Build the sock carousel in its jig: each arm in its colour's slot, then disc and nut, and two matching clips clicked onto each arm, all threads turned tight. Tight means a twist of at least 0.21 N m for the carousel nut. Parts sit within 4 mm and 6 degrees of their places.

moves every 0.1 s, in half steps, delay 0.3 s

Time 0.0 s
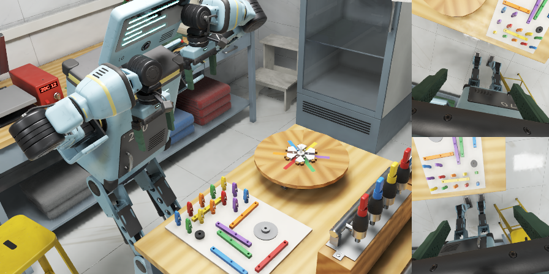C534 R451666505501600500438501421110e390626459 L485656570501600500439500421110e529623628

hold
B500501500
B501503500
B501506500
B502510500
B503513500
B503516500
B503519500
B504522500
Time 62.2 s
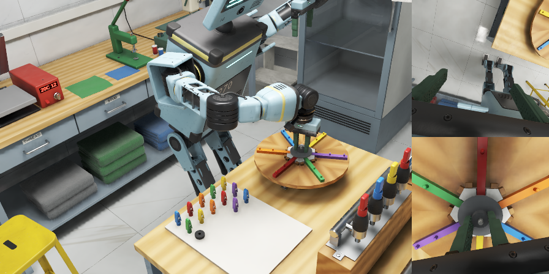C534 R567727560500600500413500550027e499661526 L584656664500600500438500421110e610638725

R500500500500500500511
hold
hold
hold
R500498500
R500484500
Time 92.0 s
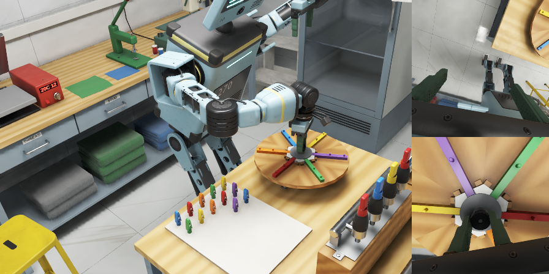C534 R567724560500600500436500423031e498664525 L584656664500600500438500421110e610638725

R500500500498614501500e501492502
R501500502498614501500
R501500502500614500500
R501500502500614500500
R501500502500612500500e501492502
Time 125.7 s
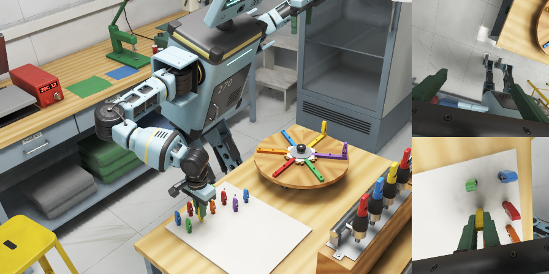C534 R475740504500600500429500570012e408669540 L584656671500600500438500421110e611639732

R583442555
R595470563
R601486566
R602490568e588496458
R602492570502502499500e595492462
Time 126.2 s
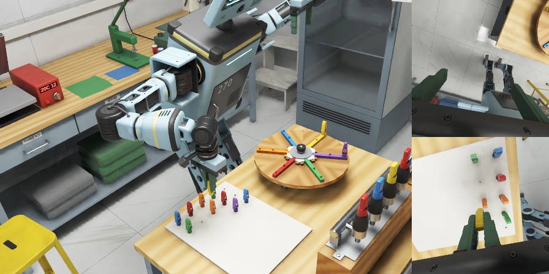C534 R490719514500600499429500570012e418669533 L584656671500600500438500421110e611639732

R602490570e601492467
R602492570
R602490568
R601490566
R600490569
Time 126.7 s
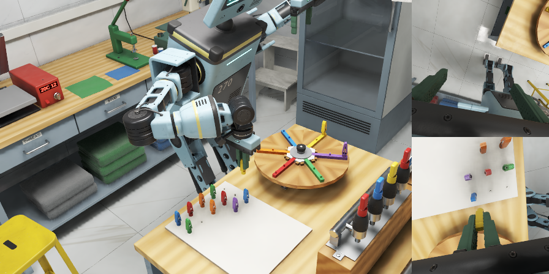C534 R518716533500600500429500571012e446668523 L584656671500600500438500421110e611639732

R600490569e617488509
R600490569
R600490569
R602492568
R602490568
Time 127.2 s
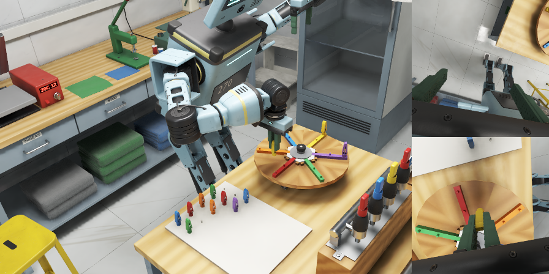C534 R546713552500600500430500571012e479665524 L584656671500600500438500421110e611639732

R600490569
R592496563
R580502555
R553510536
R527516516
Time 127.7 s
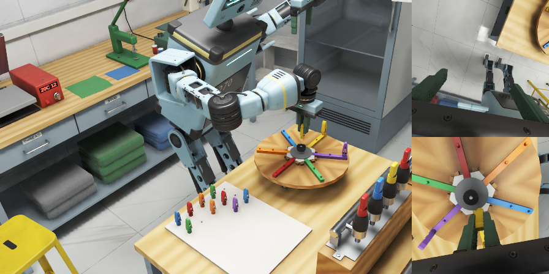C534 R574711571500600500430500571012e508664538 L584656671500600500438500421110e611639732

R510512505
R502504499
hold
hold
R500516500e500500500
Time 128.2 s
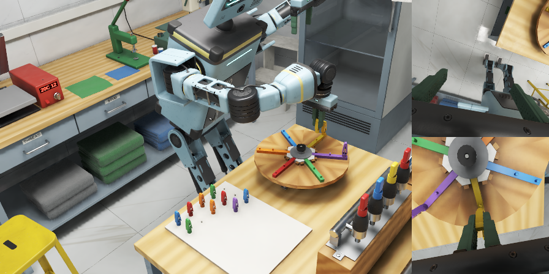C534 R584713578500600500430500571012e516665544 L584656671500600500438500421110e611639732

R500532500
R498534501
R498532501
R500528500
R500526500
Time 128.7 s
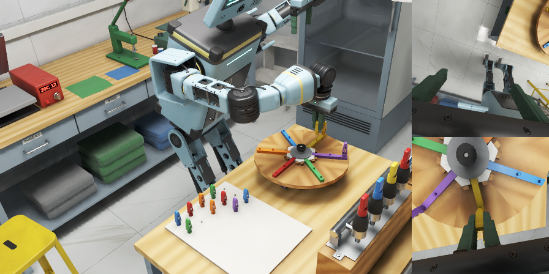C534 R584718578500600500429500571012e516667543 L584656671500600500438500421110e611639732

R500522500
R500526500
R499526498
hold
hold
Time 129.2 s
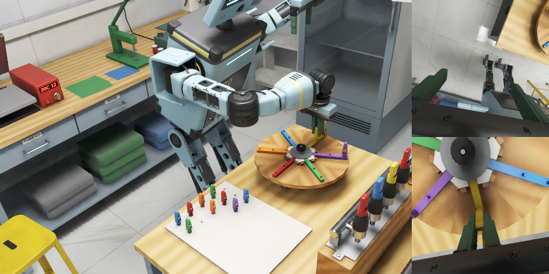C534 R584722578501600500430501571012e516669544 L584656671500600500438500421110e611638732

hold
R499514498
R499504498501500502512
R499502498
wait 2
R500496503
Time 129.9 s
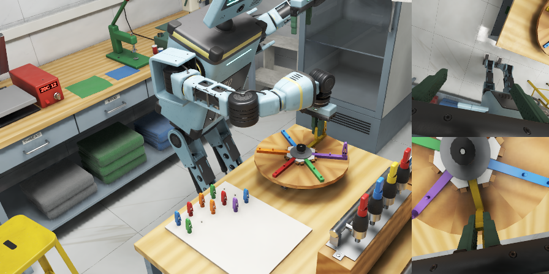C534 R584722578500600500430500571020e515669543 L585656671500600500438500421110e611639732

R501484502
R500466500
R497446497
R489434491
R465448472
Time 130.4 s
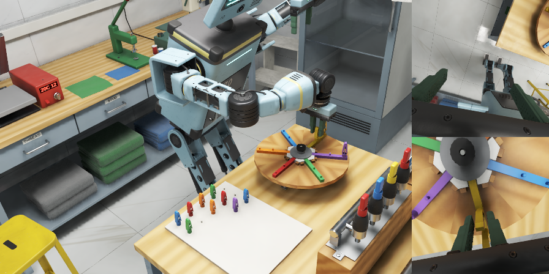C534 R584720578500600500430500571024e515667543 L584656671500600500438500421110e611639732

R438476451
R418504434
R408520426
R404528424
R404530424
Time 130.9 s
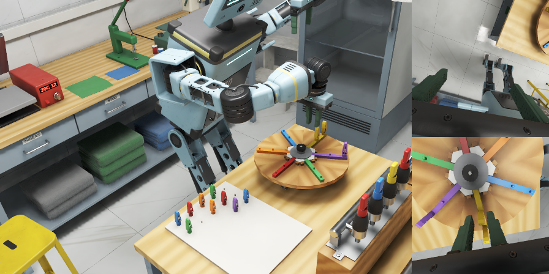C534 R574708570500600500429500571024e503663534 L585656671500600500438500421110e611639732

R406530426e390510466
R406530426
R406530426
R406530426
R404530424
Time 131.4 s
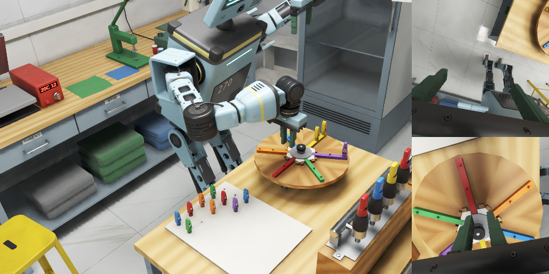C534 R548716549501600500429500571024e472667523 L584656671500600500438500421110e611639732

R406530426
R406530426
R407530427
R418530437
R433530447
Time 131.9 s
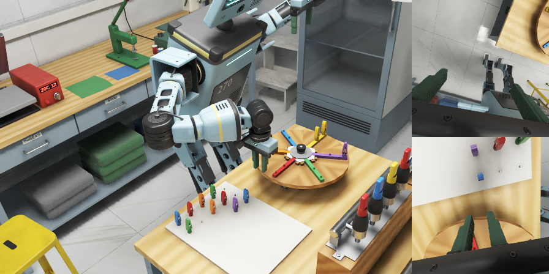C534 R522724529500600500429500571024e442671524 L584656671500600500438500421110e611639732

R460528466
R482524486
R496516495
hold
R501500502
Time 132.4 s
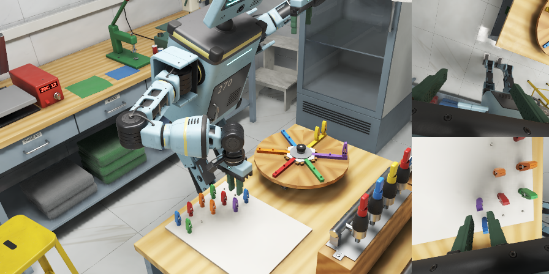C534 R504732515500600500429500571024e428672528 L584656671500600500438500421110e611639732

hold
hold
hold
R502512499
R502526499
R500542500
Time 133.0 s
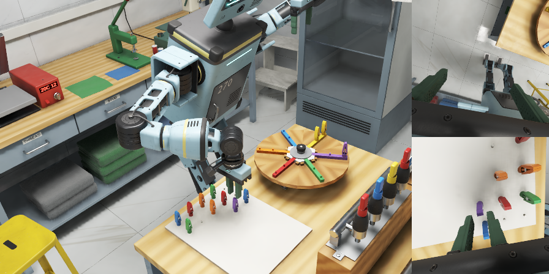C534 R504734515500600500430500571024e428672528 L584656671500600500438500421110e611639732

R500550500500498500500e506504498
R498540501
R500522500
hold
R500502500
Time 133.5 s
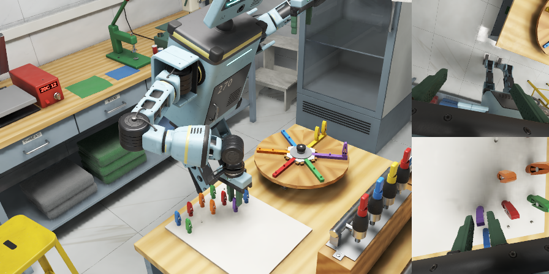C534 R504744515500600500429500570024e430674528 L584656671500600500438500421110e611639732

R500500500500500500476
hold
hold
hold
hold
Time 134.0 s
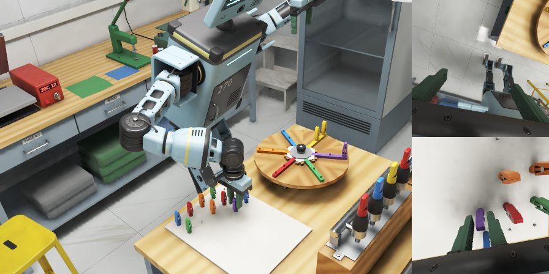C534 R504745515500600500429500570012e430674528 L584656671500600500438500421110e611639732

hold
R500484500
R501462502
R507430502
R517408507500502500500
R543402518500512500500
R570416531498524501500
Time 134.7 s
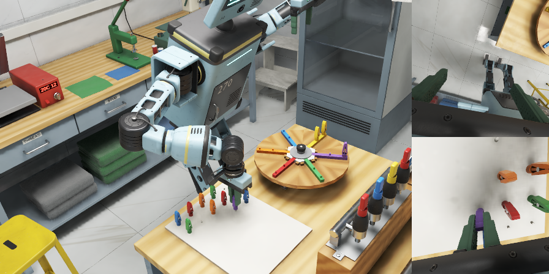C534 R504739515500600500429500570012e429672528 L584656671500600500438500421110e611639732

R595444542498534501500e592482475
R609470548500542500500
R614482551500544500500
R616486553500546500500
R616486553500546500500
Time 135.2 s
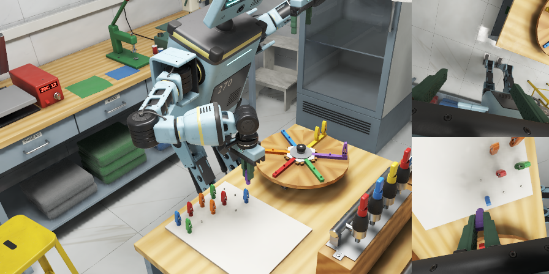C534 R522718523500600500445500583012e448668523 L584656671500600500438500421110e611639732

R616486553499546498500e618488513
R614488551499546498500e616484523
R614488551499546498500
R614486551499546498500
R614486551499544498500
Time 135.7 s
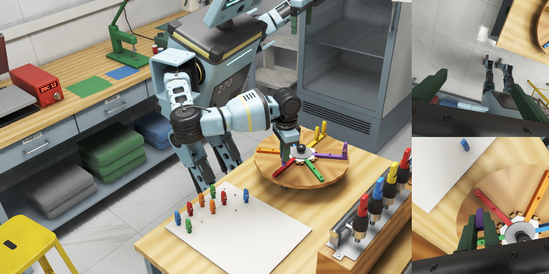C534 R554714537500600500485500599012e482666525 L584656671500600500438500421110e611639732

R608492547499534498500
R594500540499524498500
R561510527
R532516515502504499500
R511514504
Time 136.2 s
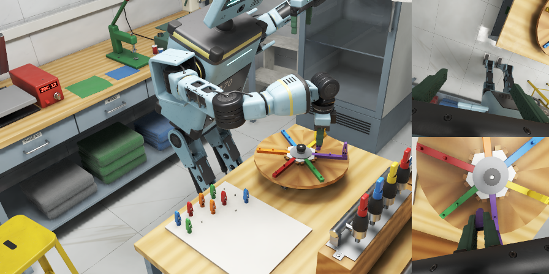C534 R584711551499600500523500597012e511664540 L584656671500600500438500421110e611639732

hold
hold
hold
R502514499500498500500
R502528499
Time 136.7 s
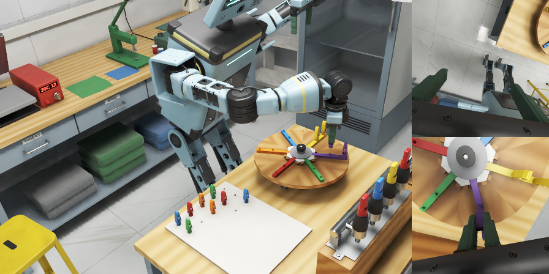C534 R591713554500600500527500596012e515665543 L584656671500600500438500421110e611639732

R500534500
R499530498
R499528498
R500524500
R498522501
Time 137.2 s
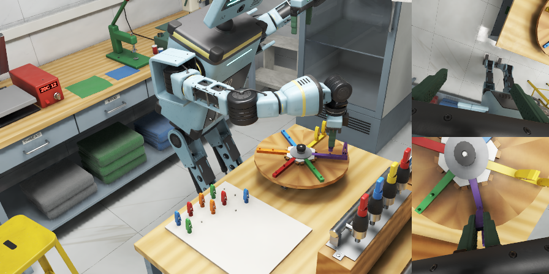C534 R591719554500600500526500597012e515668543 L584656671500600500438500421110e611639732

R498524501
hold
hold
hold
hold
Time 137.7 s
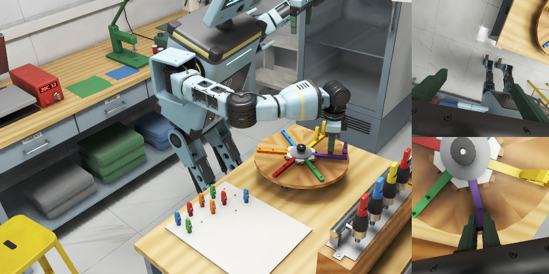C534 R591722554501600500526500597012e515670543 L584656671501600500438500421110e611639732

R500514500
R500504500501498502512
R500500500
R500496500500500500500
hold
R498496501
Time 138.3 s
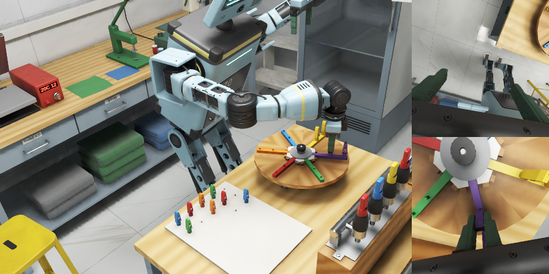C534 R591723554500600500525500597024e515670543 L585656671500600500438500421110e611639732

R500486500
R499470498
R497448497
R492434497
R465450488500498500500
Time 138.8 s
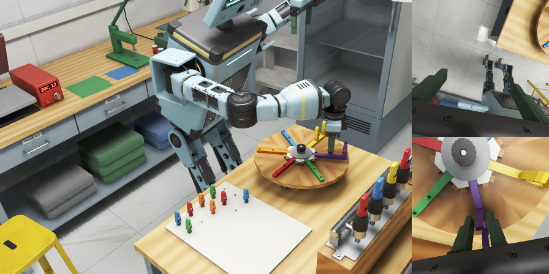C534 R591720554500600500525500597024e514668542 L584656671500600500438500421110e611639732

R436476476500492500500
R412504466500478500500
R398522459500462500500
R392534459501452502500e397514449
R391536460501448502500
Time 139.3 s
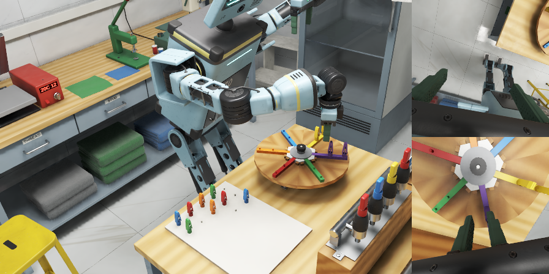C534 R581709550501600500520500598024e503664534 L585656671500600500438500421110e611639732

R393536460501448502500
R393536460501448502500
R393534460501448502500
R392536459500448500500
R392536459500450500500
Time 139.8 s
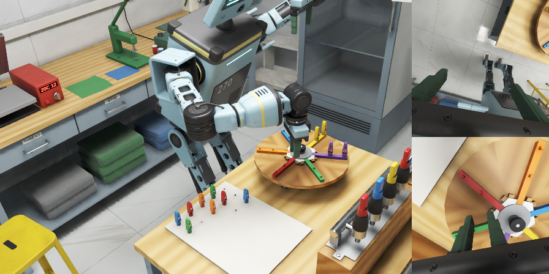C534 R551718539500600500475500597024e473668523 L584656671500600500438500421110e611639732

R396534461501452502500
R410534467501466502500
R427534474500480500500
R456530483
R482526492
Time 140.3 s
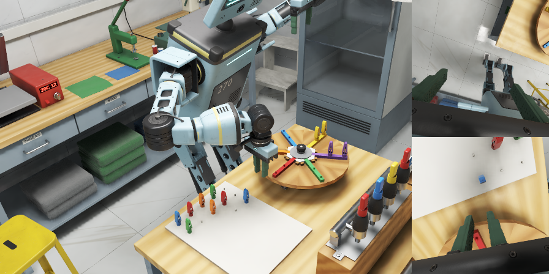C534 R522727528500600500434500575024e443672524 L584656671500600500438500421110e611639732

hold
R500504500
R500500500
hold
R500502500
